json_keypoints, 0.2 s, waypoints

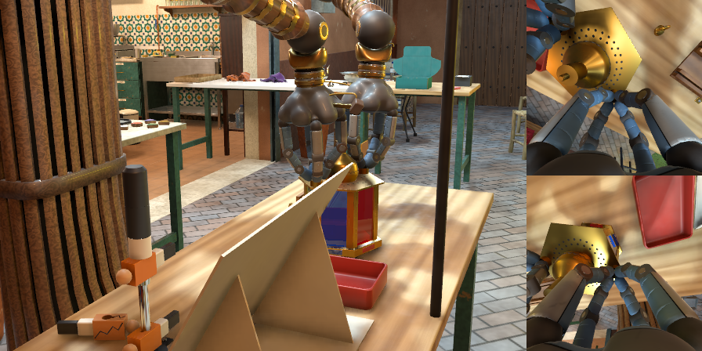R 606 -12 181, 4 8 -100, -88 -47 -7, 9, tips 0 -14 179, 15 0 179, 0 14 179, -14 0 179. L 666 133 181, -3 -9 -100, -97 22 1, 9, tips 0 14 179, 14 0 179, 0 -15 179, -14 0 179. Base. Camera 1033 -1124 474, -43 87 -24, 90 44 -2
{"right": {"points": [601.6, -22.3, 300.6, 618.8, -5.6, 182.1, 593.4, -19.1, 180.1], "thumb": [0.0, -14.2, 178.6], "index": [14.5, -0.1, 178.7], "middle": [0.2, 14.3, 179.0], "ring": [-14.3, -0.1, 179.1]}, "left": {"points": [670.6, 143.3, 300.7, 652.0, 136.0, 181.4, 680.8, 129.4, 181.0], "thumb": [0.0, 14.5, 179.3], "index": [13.8, 0.3, 178.8], "middle": [0.3, -14.6, 179.1], "ring": [-13.6, 0.1, 179.1]}, "base": [0.0, 0.0, 0.000]}

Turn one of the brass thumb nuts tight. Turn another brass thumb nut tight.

{"right": {"points": [601.3, -22.9, 294.1, 619.2, -6.7, 175.7, 592.7, -18.4, 173.7], "thumb": [0.0, -15.0, 178.9], "index": [14.0, -0.2, 178.5], "middle": [-0.3, 14.7, 179.2], "ring": [-14.8, -0.8, 178.9]}, "left": {"points": [669.1, 142.4, 294.2, 651.5, 136.3, 174.8, 679.5, 127.4, 174.7], "thumb": [0.0, 14.4, 179.3], "index": [13.9, -0.1, 179.3], "middle": [0.1, -14.0, 179.4], "ring": [-13.7, 0.3, 179.2]}, "base": [0.1, 0.0, 0.000]}
